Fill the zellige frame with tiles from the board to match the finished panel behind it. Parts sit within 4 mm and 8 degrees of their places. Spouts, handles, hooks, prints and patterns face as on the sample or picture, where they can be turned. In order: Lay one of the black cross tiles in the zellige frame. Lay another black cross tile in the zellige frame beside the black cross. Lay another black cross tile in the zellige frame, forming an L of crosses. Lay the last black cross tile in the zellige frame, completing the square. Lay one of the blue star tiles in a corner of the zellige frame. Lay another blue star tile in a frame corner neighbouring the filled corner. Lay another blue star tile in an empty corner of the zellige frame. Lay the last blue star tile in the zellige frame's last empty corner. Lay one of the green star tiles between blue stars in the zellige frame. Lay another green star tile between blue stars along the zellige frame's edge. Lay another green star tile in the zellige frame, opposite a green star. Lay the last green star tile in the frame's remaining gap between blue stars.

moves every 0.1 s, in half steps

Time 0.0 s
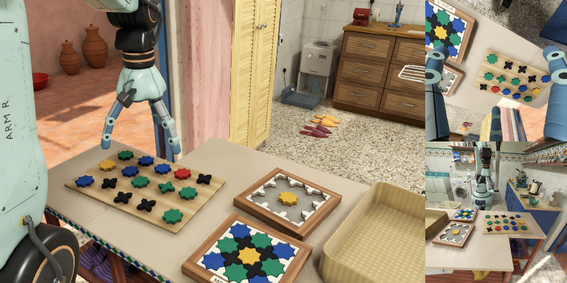C528 R465585411500600500420500560142t500418647i571541647m429541647e448489333

hold
B502502506
B506508521
B510515539
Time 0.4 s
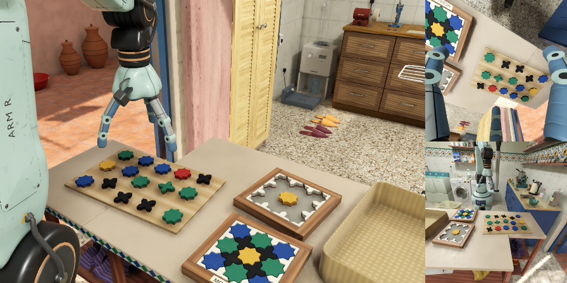C528 R462584414500600500418500557142t500418647i571541647m429541647e448489335

B513521552
B515524557
B514522554
B511516542
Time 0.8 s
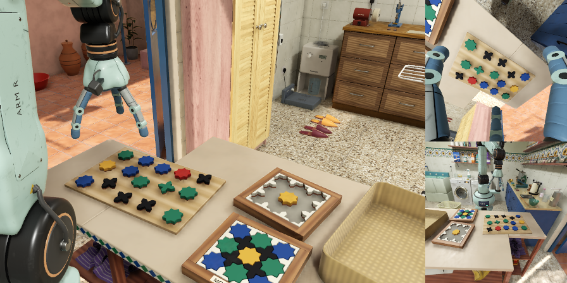C528 R443585427501600500410501543142t500418647i571541647m429541647e442489346

B506508523
hold
hold
hold
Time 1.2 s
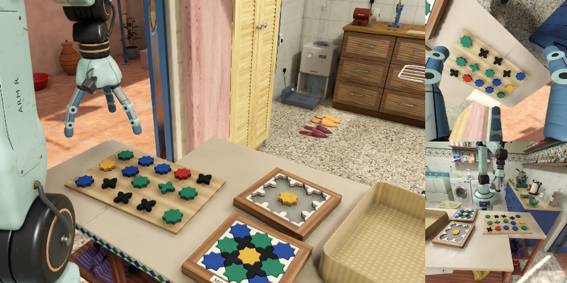C528 R441585427500600500409500541142t500418647i571541647m429541647e441489348

hold
hold
hold
R500502500t500501500i499500500m501500500
R498510504500504500500t500512500i490494500m510494500
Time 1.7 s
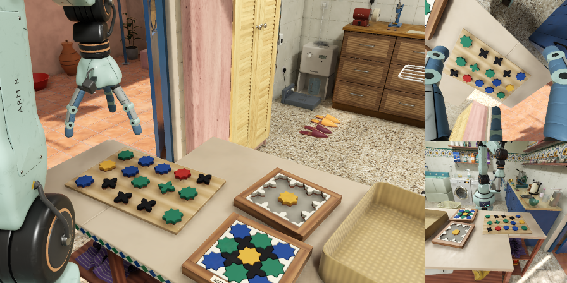C528 R440585428500600500409500541142t500418647i571541647m429541647e441489348

R496522510500510500500
R494536518500516500500t500511500i491495500m509495500
R494548524500522500500t500507499i491495499m509495499
R492556528500524500500t500506500i491495500m509495500
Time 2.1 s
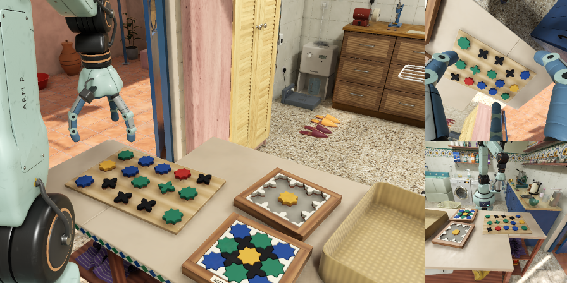C528 R439592431500600500414501551120t500432647i559534647m441534647e441490354

R490564530500524500500t500505500i491495500m509495500
R490566530502522500500t500506500i490494500m510494500
R490566530502522500500t500507500i490494500m510494500
R490564530500524500500t500508500i490494500m510494500
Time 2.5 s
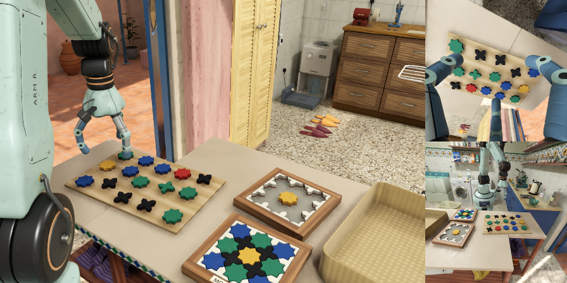C528 R437606438500600500424501565097t500439647i547527647m453527647e441494367

R490564530500522500500t500508500i490494500m510494500
R490566530502522500500t500508500i490494500m510494500
R492566528502522500500t500508500i490494500m510494500
R492568526502524500500t500508500i489494500m511494500
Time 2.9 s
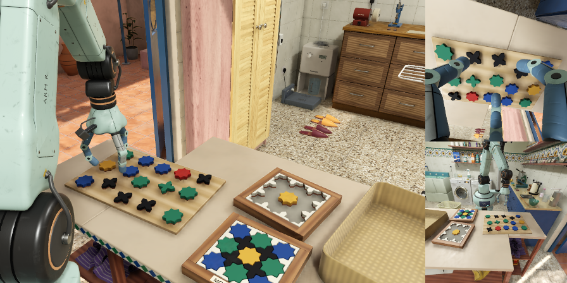C528 R435620444500600500436501577073t500449647i536521647m464521647e440499381

R492568526502524500500t500511500i494497500m506497500
R492566526500522500500t500512500i495497500m505497500
R492568524500522500500t500512500i497498500m503498500
R494564520502524500500t500501499i497498499m503498499
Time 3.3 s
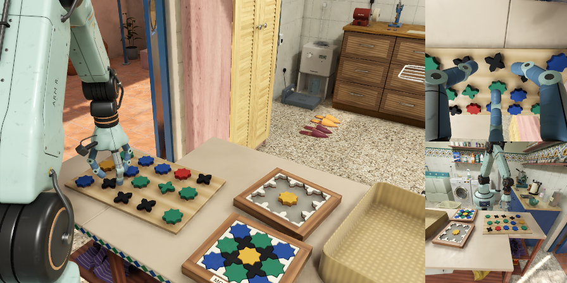C528 R433635450501600499451501587053t500462647i529517647m471517647e439507393

R496558514502522500500t500503499i492495498m508495498
R498546508502518500500t500502500i498499500m502499500
R498534504502512500500t500507500i495497499m505497499
R498520502t500503501i503502501m497502501
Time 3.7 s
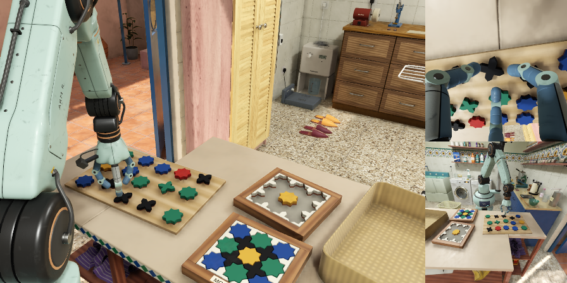C528 R432645452501600500463500593044t500466646i524514646m476514646e438513401

R500510500t500501500i500500499m500500499
R500504500500500502500t500501500i503502501m497502501
hold
R500500500500500500500
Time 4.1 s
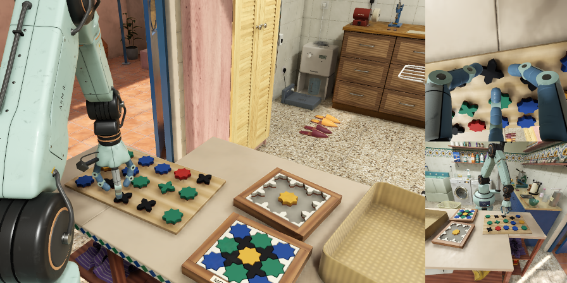C528 R432647452500600500464500593045t500468647i526515646m474515646e438514402

hold
hold
R500510500
R500522500500498500500
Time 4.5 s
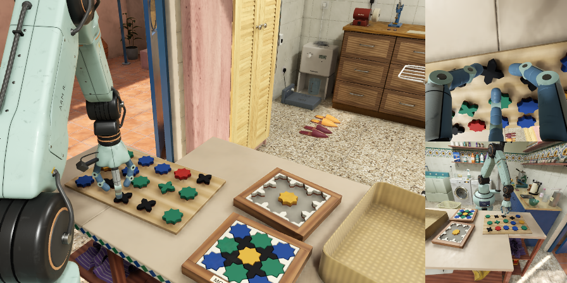C528 R432647452500600500464500593045t500469646i526515647m474515647e438514402

R500532502
R500532500
R500520500
R500508500
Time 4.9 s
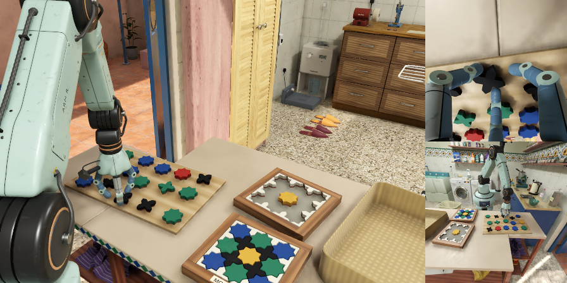C528 R432653452500600500463500593045t500469646i526515647m474515647e438518405

hold
hold
Rt500505500i495497500m505497500
hold
Rt500505500
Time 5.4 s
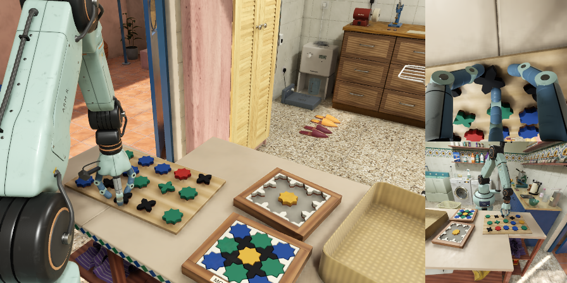C528 R432653452500600500463500593039t500472646i523514647m476514647e438518406

Rt500505500i495497500m505497500
Rt500505500i495497500m505497500
Rt500505500i495497500m505497500
Rt500499500i495497500m500499500
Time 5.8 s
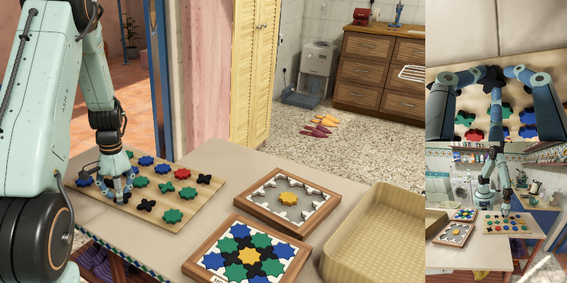C528 R432653452500600500463500593030t500476647i518510647m480513648e438518406

Ri495497500m500499499
Ri495497500
Ri495497500
Ri495497500
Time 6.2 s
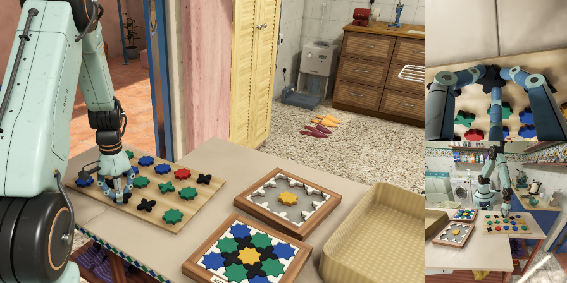C528 R432653452500600500463500593027t500474647i513507647m479512647e438518406

Ri495497500
Ri495497500
Ri494497500
Rt500502499i498499498m502499499
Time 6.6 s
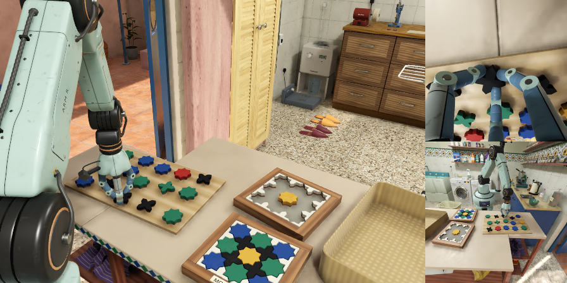C528 R432653452500600500463500593024t500474647i509505648m479512647e438518406

Rt500506498i495497496m507496497
Rm508496497
Ri495497497
R500496500
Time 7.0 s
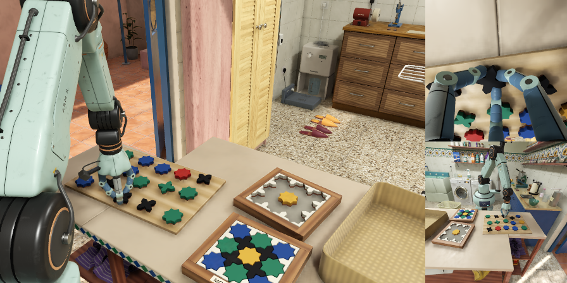C528 R432653452500600500463500593021t500476646i507504646m480512646e438518406

R500482500m506496498
R504466500
R528454498500498500500i495498498
R558454498500496500500
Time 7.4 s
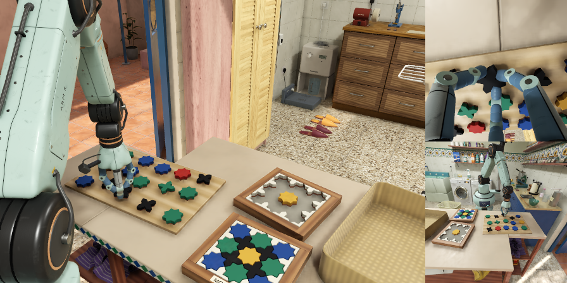C528 R434647452500600500462500593021t500476646i507504646m480512647e440514402

R586470496500494500500
R604488496498494500500
R614496497500494500500
R614500497500496498500
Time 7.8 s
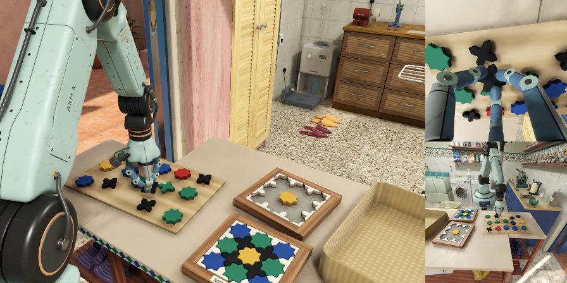C528 R452643451499600500459500591020t500476646i507504647m480512647e449512398

R614500495500496498500
R612500497500494498500i494499497
R614500497500494498500
R612500497500494498500
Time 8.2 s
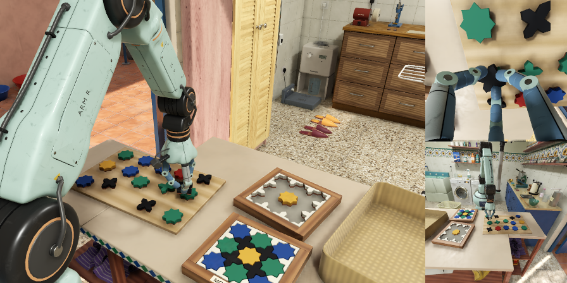C528 R480643450500600500455500589020t500476646i507504646m480512647e461515398

R612500497500494498500
R612500495
R612500497500496500500
R612500497500494500500
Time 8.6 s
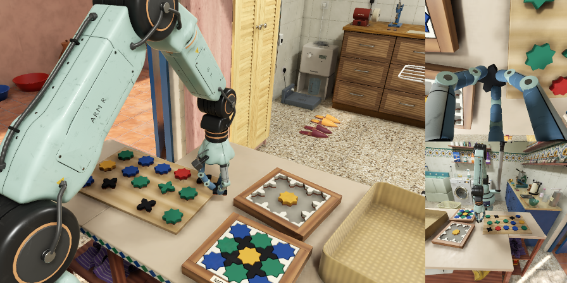C528 R501643450500600500452500588020t500476646i507504646m480511647e472520397

R612500497500494498500
R610500495500494498500
R604502494500494498500t500503499i495500498m506496497
R594504496500496498500
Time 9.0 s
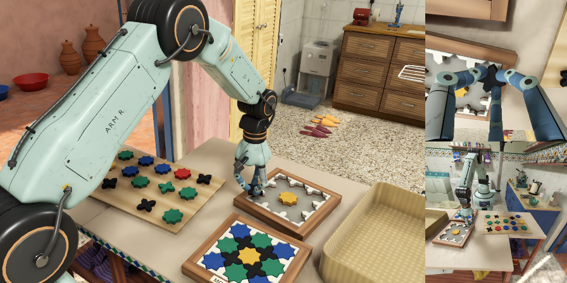C528 R528643449499600500447500585020t500476646i507504646m480511647e484528397

R574508498500496498500
R550510498
R526512498
R508510500
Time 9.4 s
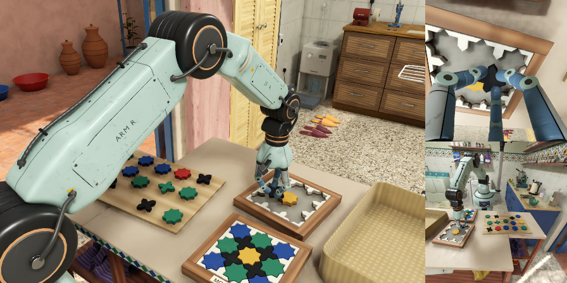C528 R539645449500600500446500584020t500476646i507504646m480511647e490534397

hold
R498502500
hold
hold
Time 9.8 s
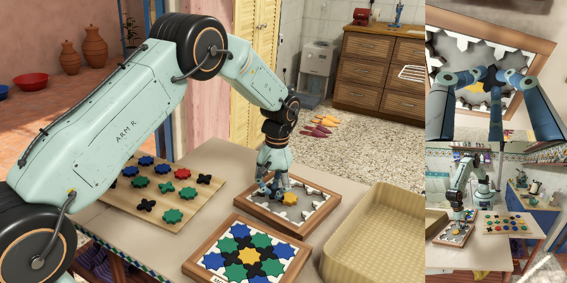C528 R540646449500600500446500584020t500476646i507504646m480511647e490535397

hold
R498504506
R496510510500498500500
R496518508
R498524502
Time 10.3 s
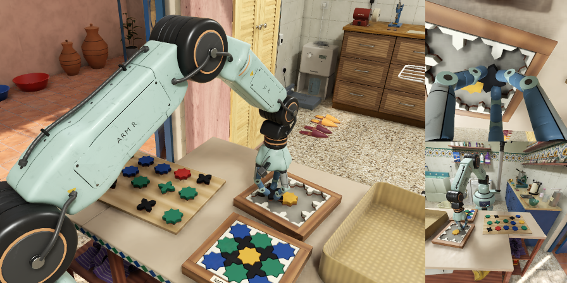C528 R539647450500600500445500584020t500476646i507504646m480511647e490536399

R500524500
R500518500
R500510500
hold
